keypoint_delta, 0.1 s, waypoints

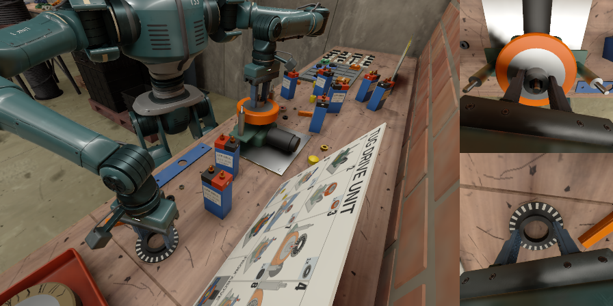R -155 438 237, 0 100 0, -96 0 29, 55. L 99 309 639, 0 100 -1, -75 -1 -66, 39. Base. Camera 1315, 1 64 77, 100 -1 0

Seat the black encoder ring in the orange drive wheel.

R499500499493499504512500499 L500509500507500507493499494 B499500500
